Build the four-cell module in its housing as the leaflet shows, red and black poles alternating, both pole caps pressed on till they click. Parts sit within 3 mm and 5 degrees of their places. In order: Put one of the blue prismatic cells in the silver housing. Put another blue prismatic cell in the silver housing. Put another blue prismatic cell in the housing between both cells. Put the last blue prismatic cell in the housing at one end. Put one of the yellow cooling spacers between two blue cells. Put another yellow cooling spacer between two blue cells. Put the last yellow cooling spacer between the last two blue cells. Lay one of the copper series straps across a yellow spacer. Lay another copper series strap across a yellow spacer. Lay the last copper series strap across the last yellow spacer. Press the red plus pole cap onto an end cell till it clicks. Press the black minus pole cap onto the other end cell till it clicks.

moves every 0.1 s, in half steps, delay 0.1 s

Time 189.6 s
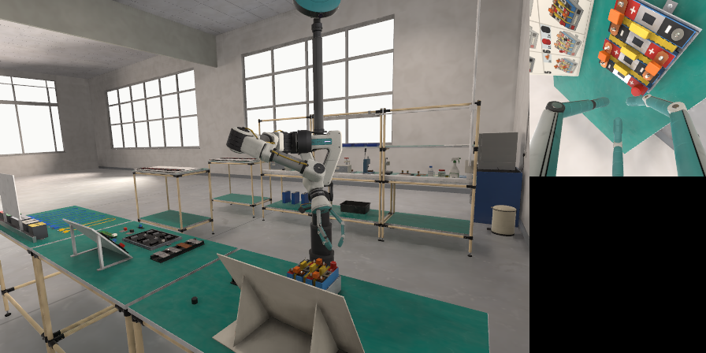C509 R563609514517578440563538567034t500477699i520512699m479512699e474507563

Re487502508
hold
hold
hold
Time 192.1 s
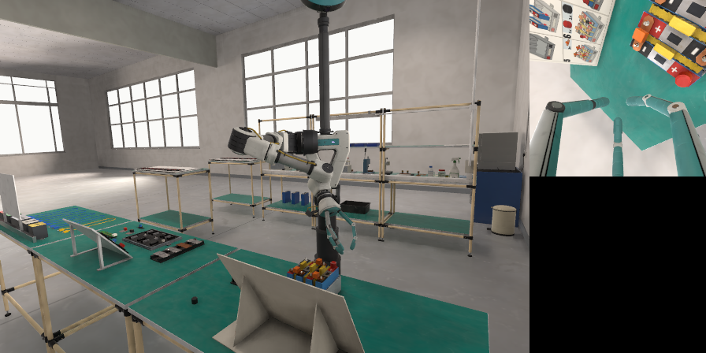C509 R567607496519574436563541566034t500477699i520512699m479512699e476507546

R375522510492504509500e400526579
R352528512490506511500
R340532514488506514500
R336532514488508514500
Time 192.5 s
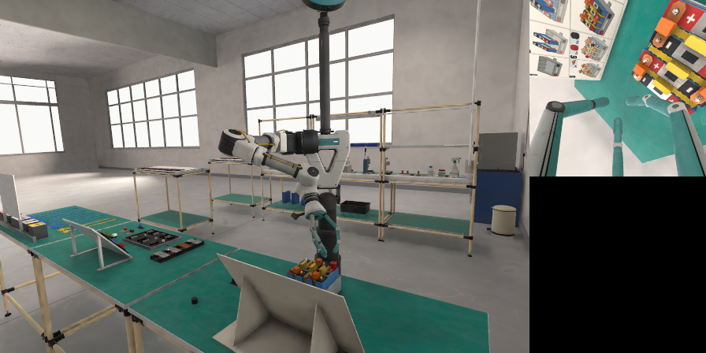C509 R544612497513572432562547562034t500477699i520512699m479512699e460511560

R336532514491508517500e394548643
R336532512497508516500e408536643
R334532512506506515500e420526645
R333530507514504512500e441502628
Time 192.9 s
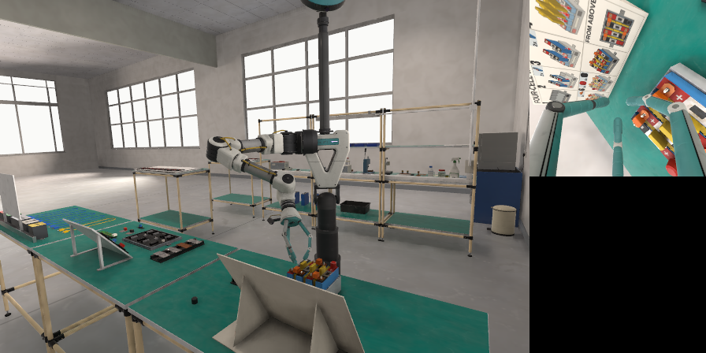C509 R519617498506570429561554558034t500477699i520512699m479512699e445517582

R335530506524504512500e453498614
R335528504533504509500
R338528502541502507500
R340528500548502504500e487494542
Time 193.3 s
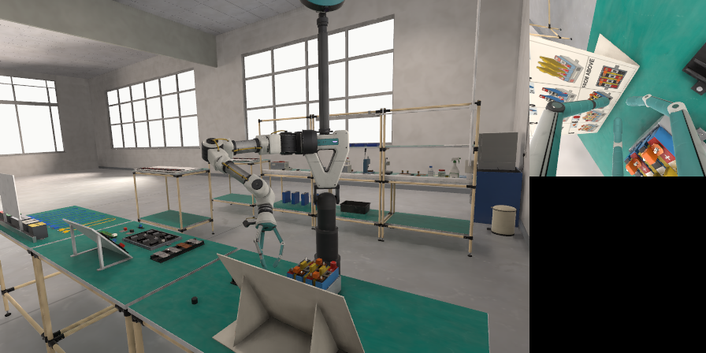C509 R492623500499580440559549564034t500477699i520512699m479512699e439516597

R342526497553500500500e496498513
R344528497555500499500e504506487
R347528495555500497500e513508460
R348534498555500497500
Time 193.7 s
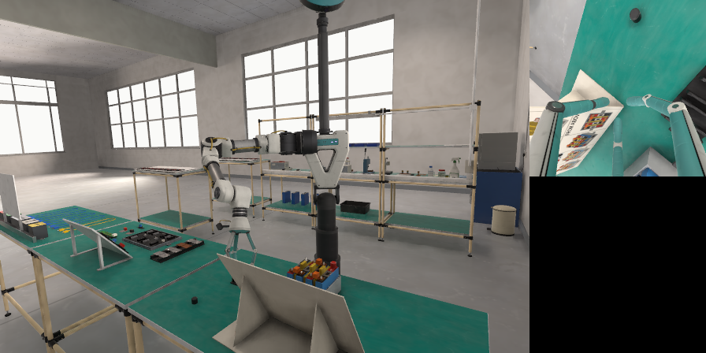C509 R465629501498594465559529575034t500477699i520512699m479512699e439516597

R350538498553500496500
R356542501545498497500
R366544501535500498500
R392544505520500499500
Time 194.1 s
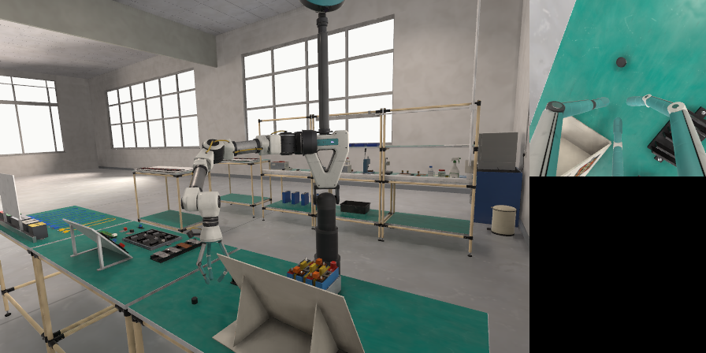C509 R441636503500600494559505580034t500477699i520512699m479512699e443521585

R420542505
R454528507
R479514505
hold
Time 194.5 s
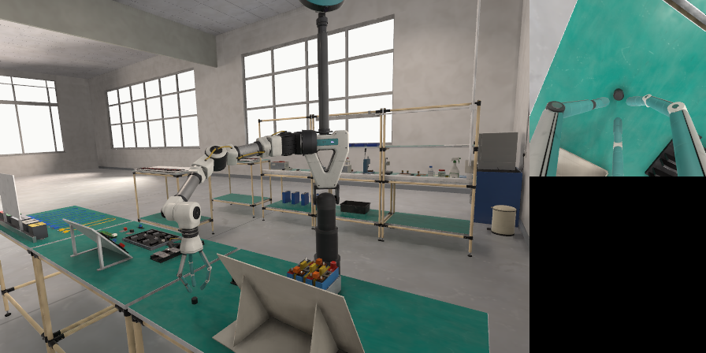C509 R428643504501600500559499581034t500477699i520512699m479512699e446527581

hold
hold
R503524505
R503548507500500502500t500502500i498499500m502499500
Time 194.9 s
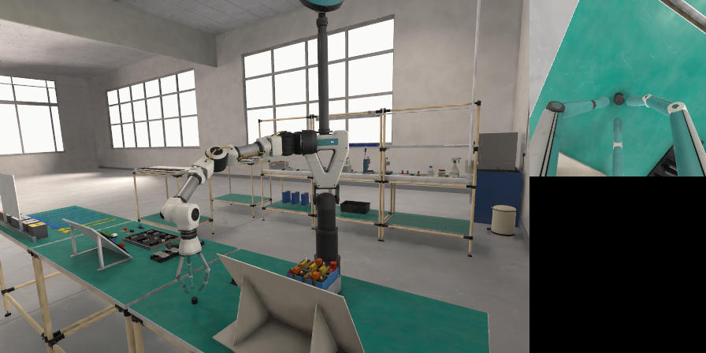C509 R427644504500600500559500581034t500477699i520512699m479512699e446527581

R505566507t500505500i496498500m504498500
R503560505
R504540503t500505500i496498500m504498500
R504518503t500504500i496498500m504498500
